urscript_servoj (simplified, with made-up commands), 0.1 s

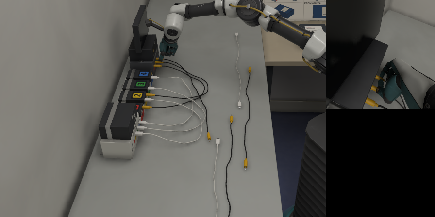R joints -33 117 41 -65 57 -85, 464 -752 888, 40 2 -92, -49 -84 -23, 1, tips 16 36 105, 18 59 109, 6 45 63, -10 43 56, -22 42 50. Torso joints 193. Base. Camera 975 690 1815, -26 -74 -62, -92 39 -8
servoj([-0.5824, 2.0364, 0.7207, -1.1386, 0.9987, -1.4848])
rq_move(253)
set_thumb([0.016, 0.036, 0.105])
set_index([0.018, 0.059, 0.109])
set_middle([0.006, 0.045, 0.063])
set_ring([-0.010, 0.043, 0.056])
set_little([-0.022, 0.042, 0.050])
set_torso([0.193])
set_base([0.000, 0.000, 0.0000])

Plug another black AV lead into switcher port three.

servoj([-0.5680, 2.0313, 0.7325, -1.1552, 1.0024, -1.4792])
rq_move(234)
set_thumb([0.017, 0.032, 0.106])
set_index([0.017, 0.064, 0.108])
set_middle([0.006, 0.043, 0.069])
set_ring([-0.010, 0.041, 0.060])
set_little([-0.022, 0.042, 0.054])
set_base([0.000, 0.000, 0.0001])
